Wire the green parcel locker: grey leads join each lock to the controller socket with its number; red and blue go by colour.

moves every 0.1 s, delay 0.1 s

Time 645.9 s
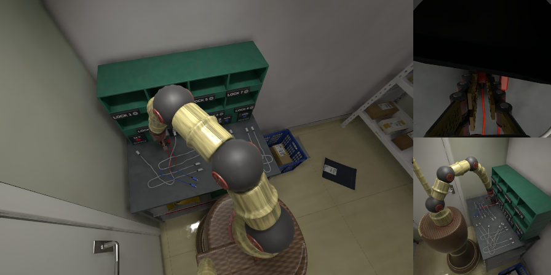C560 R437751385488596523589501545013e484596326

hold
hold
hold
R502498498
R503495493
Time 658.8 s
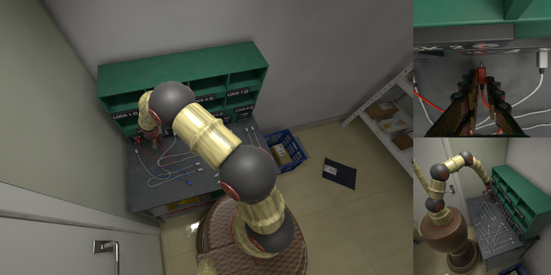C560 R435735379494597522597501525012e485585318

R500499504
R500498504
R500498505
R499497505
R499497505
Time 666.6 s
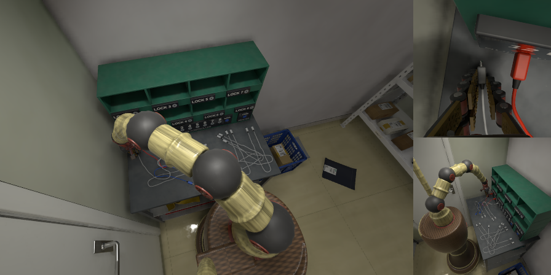C560 R399752368491598516588500547012e465608315

hold
hold
hold
hold
R502491499501499501500
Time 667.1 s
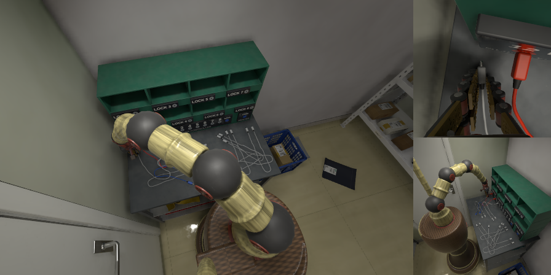C560 R399752368491598517588500547012e465608315

R502482498
R502469497501501501500
R503461496500503500500
R505454497500504500500
R511451498500506500500
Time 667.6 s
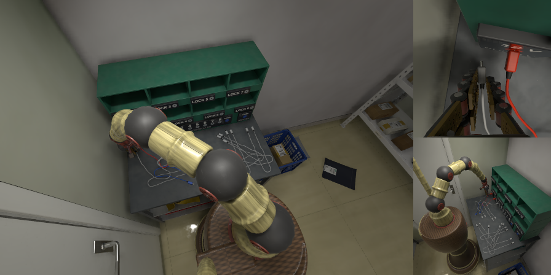C560 R399741367490598518589501546012e468599312

R526457501501507500500
R541467504501507500500
R552476507501507500500
R556478509500507500500
R556480509500507499500
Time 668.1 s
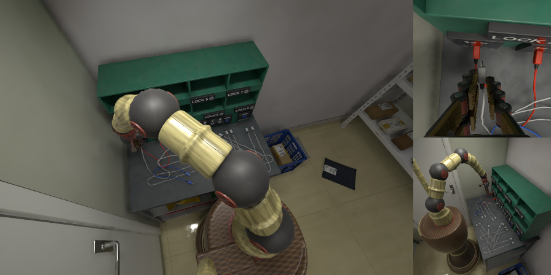C560 R414723369491597521593501536012e480580309

R553481509501507499500
R540485511501506499500
R527489514500504499500
R512494517500502499500
R502497516
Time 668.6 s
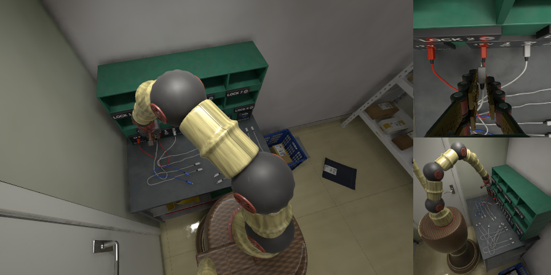C560 R436715375493597522597501526012e492570311

R499498510
hold
hold
hold
hold
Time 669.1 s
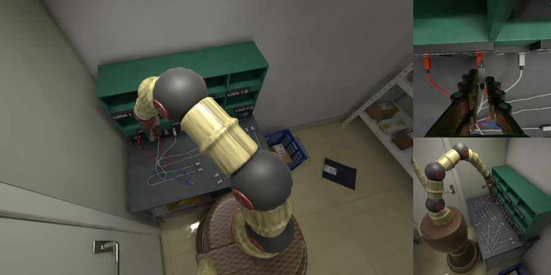C560 R437715378493597522597501525012e493571312

hold
hold
R501499500
hold
hold
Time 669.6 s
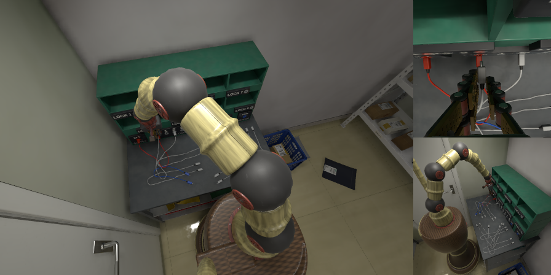C560 R436715379493597522597501525012e492571312

hold
R501498500
R500498502
R499498504
R499497505
R499497505
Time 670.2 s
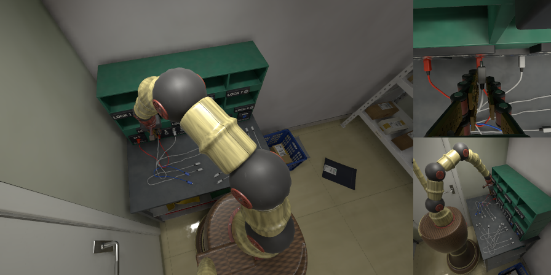C560 R436715380494597522597501525012e492571313

R499497505
R500498505
R500498506
R500497506
R499496507
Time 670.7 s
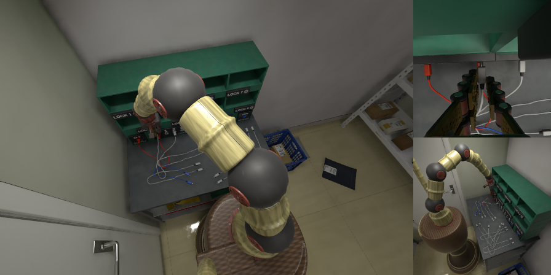C560 R435715383494597521597500525012e491573315

R499495508
R498495509
R498495510
R498495510
R497494512
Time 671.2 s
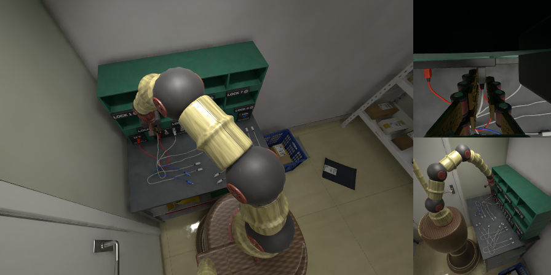C560 R435715385494598520597500526012e491574317

R497494514
R496494516
R501499501501500500500
hold
hold
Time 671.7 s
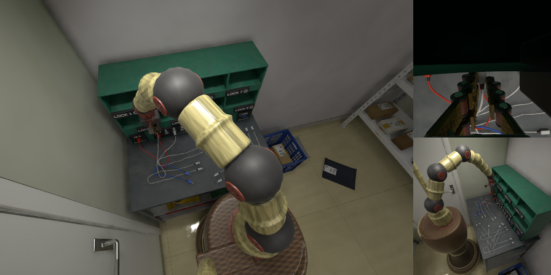C560 R435715386495598518597500526012e490575319

hold
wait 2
R502499500
R502499499
R502499498
hold
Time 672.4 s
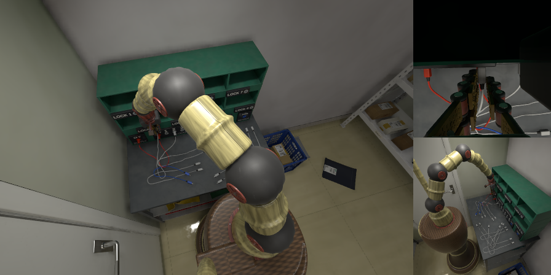C560 R435715385495598519596500526012e491574317

hold
R502499498500500500513
hold
hold
hold
hold
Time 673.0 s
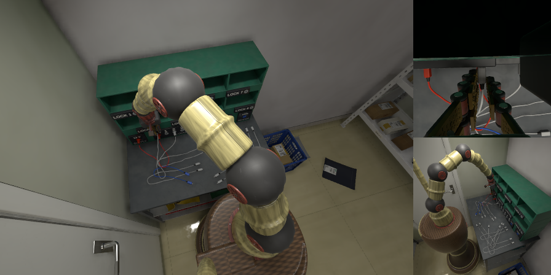C560 R435715384495598520596500526012e491573315

hold
hold
hold
R502495498
R503489493
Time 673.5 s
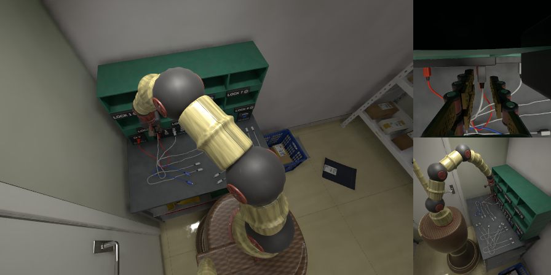C560 R435715384495598519597500526025e491574316

R507483486500502500500
R513480480500506500500
R525484475500513500500
R539492472499523500500
R550503478499531500500
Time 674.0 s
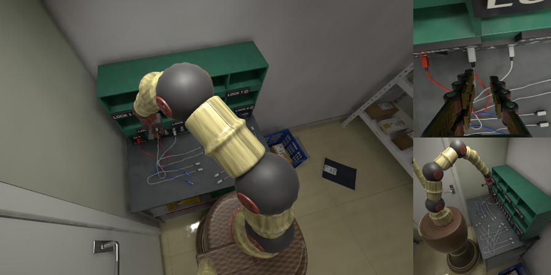C560 R442708375497598520599500514025e495566310

R556512492499534500500
R559518504499535500500
R559520510499534499500
R559520511500534499500
R559521511500534499500
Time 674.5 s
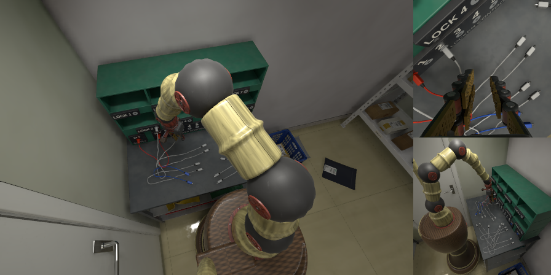C560 R470716374508598517589501455025e504565310

R558520511501534500500
R558520511501533500500
R550520509500529499500
R537521507500522499500
R522522504500513499500
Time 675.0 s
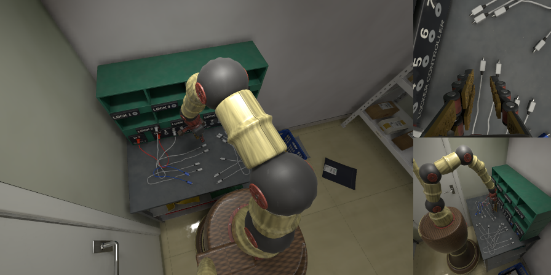C560 R497728379515598509552500414025e513571320

R510520502501506500500
R504513500
R501505499
hold
R501498500
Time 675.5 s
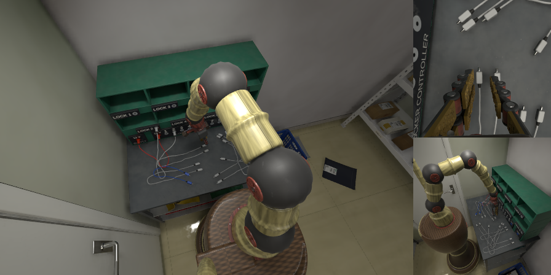C560 R501735380516598509544501410025e514578325

hold
R500503500
R497509499
R494517498500501499500
R491524499
